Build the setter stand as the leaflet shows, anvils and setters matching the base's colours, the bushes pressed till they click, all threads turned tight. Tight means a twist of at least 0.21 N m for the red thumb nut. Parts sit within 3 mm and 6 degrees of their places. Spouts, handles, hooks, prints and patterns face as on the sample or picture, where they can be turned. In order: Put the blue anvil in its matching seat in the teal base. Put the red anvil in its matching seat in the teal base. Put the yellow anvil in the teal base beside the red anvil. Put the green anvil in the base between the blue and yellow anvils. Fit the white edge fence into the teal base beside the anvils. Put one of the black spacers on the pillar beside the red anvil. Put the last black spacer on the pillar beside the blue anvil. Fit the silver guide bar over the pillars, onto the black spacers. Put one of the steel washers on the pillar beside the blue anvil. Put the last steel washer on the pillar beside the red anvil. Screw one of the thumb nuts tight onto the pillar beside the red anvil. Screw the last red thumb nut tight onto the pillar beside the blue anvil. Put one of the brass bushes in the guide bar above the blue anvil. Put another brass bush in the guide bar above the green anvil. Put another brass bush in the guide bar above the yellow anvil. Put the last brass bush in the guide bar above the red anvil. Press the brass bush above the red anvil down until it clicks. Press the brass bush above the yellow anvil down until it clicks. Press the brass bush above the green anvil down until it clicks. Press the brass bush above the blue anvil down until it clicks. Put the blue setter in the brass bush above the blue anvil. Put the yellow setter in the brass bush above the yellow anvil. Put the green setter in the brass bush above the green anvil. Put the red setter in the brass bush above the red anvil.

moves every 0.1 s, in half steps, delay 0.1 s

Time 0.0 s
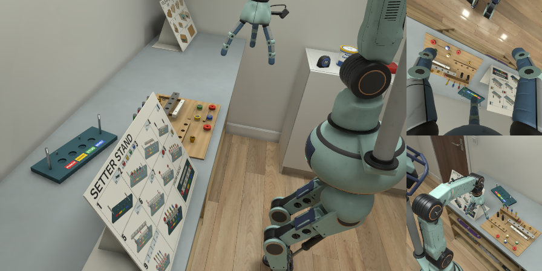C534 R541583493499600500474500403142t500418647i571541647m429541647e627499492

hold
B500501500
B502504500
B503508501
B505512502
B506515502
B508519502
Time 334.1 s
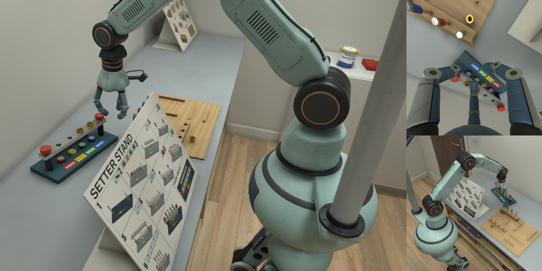C534 R443637479498600504478504402039t500472646i524514646m476513647e508522448

R560504521503470501500
R560510521502470499500
R556518520502470499500
R549530519502470499500
R535536513503474501500
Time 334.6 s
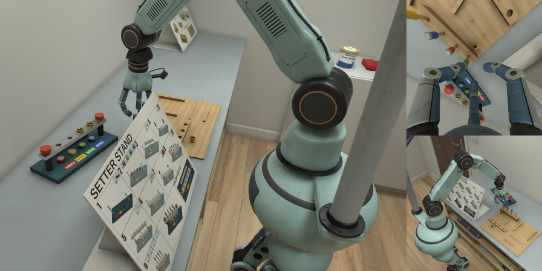C534 R459639486496600506507506400039t500472646i524514646m476513647e516515451

R519536507503478501500
R508530503502486499500
R503526501
R500520500
R500512500
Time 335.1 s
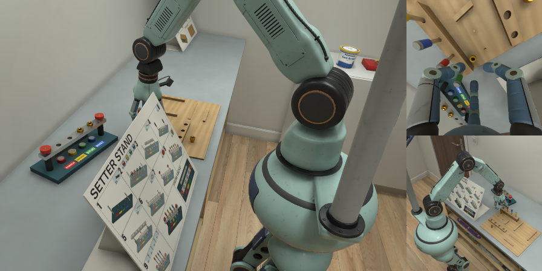C534 R465647488495600506524507403039t500472646i524514646m476513647e515518454

R500508500
hold
R500502500
hold
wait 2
R500506500498500501500t500497500i503501500m497502500
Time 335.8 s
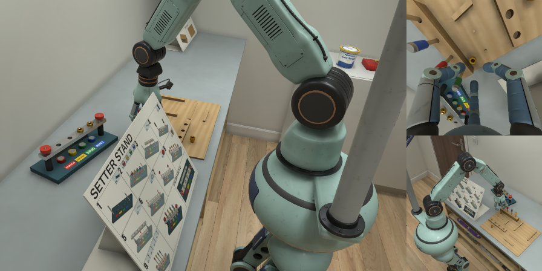C534 R464650488495600507524508403039t500472646i524514646m476513647e514519454

R500514500
R500522500498500501500
R498524501496500502500
R498528501495500503500
R498530501495500503500
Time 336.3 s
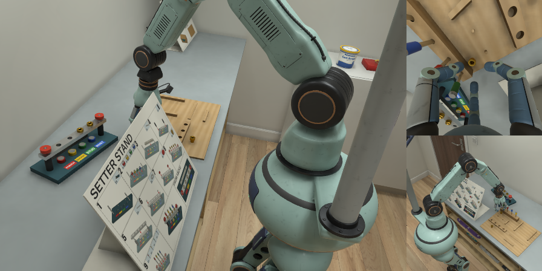C534 R464654488494600505524506403045t500469646i526515647m473515647e512522456

R500530500
R500528500
R500524500
R500520500
R498516501
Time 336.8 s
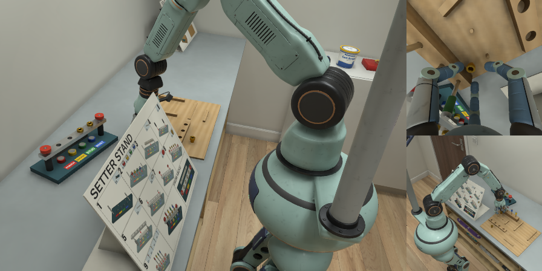C534 R464662488493600502524504403045t500469646i527515647m474516647e509527459

R500514500m499499500
R500508500
R498504501
hold
hold
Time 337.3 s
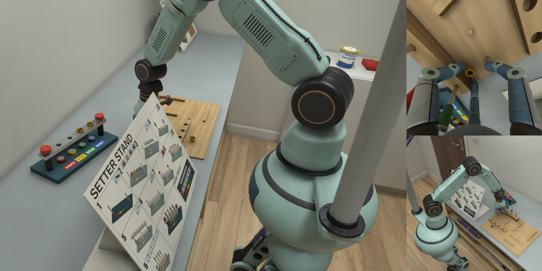C534 R464665488493600502524504403045t500470646i527515647m474516646e508529460

Rt500504500i496498500m504497500
R500504500
Rt500504500i496498500
Rt500504500i496498500m504497500
Rt500504500i496498500m504497500
Rt500504500i496498500m504497500
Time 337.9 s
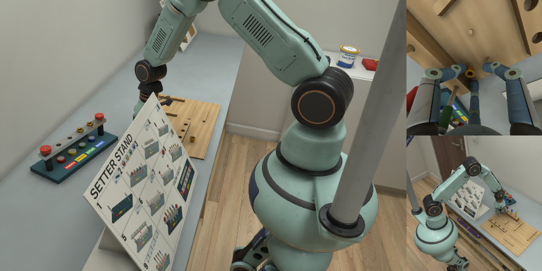C534 R464665488493600502524504403035t500475646i522513647m478514647e508530460

Rt500504500i496497500m504497500
Rt500504500i496497500m504497500
Rt500504500i496497500m504497500
Rt500504500i495498500m504496500
Rt500504500i495498500m504496500
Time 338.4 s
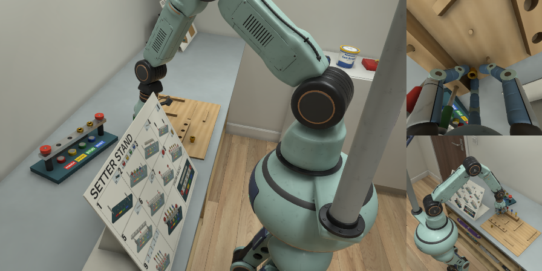C534 R464665488493600502524504403021t500481646i516509647m484510647e508530460

Rt500499500i495498500m500499499
Ri495497500m500499499
Ri497498500
R498498501t500505499i496498498m506495498
R498490501t500509497i493496495m510493495
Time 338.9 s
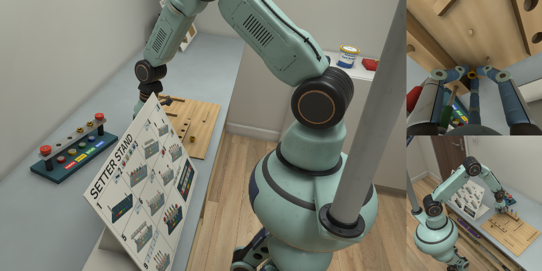C534 R464665488493600502524504403017t500481647i511507647m485510647e508530460

R500478500t500508497
R500462500500506500500m508493496
R499452498500514500500
R496442486499522498500
R487436471499530498500m509493495
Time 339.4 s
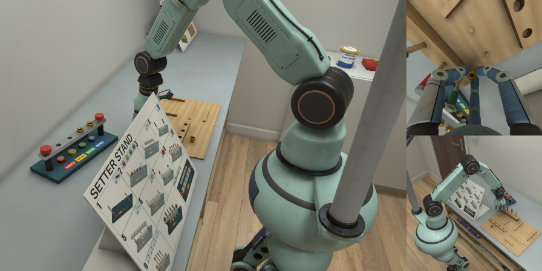C534 R464658488493600503519504402014t500483647i510506646m486509647e511524458

R470438454500532500500
R453446442500532500500t500508497m510493495
R434456438499532498500i493496496m510492494
R423470443499530498500t500509496i492495495m511492494
R414478452500532500500
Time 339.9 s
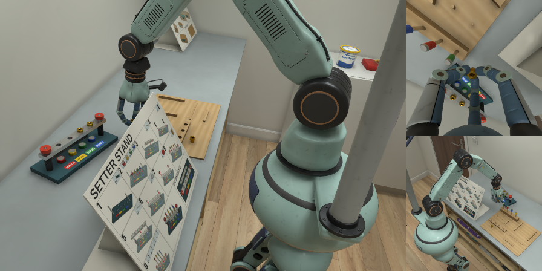C534 R454642475495600504489503401014t500483647i510506646m487509647e512517447

R411482460500532500500
R404486465500532500500
R402492470500532500500
R409496474498530501500
R417500477499530503500
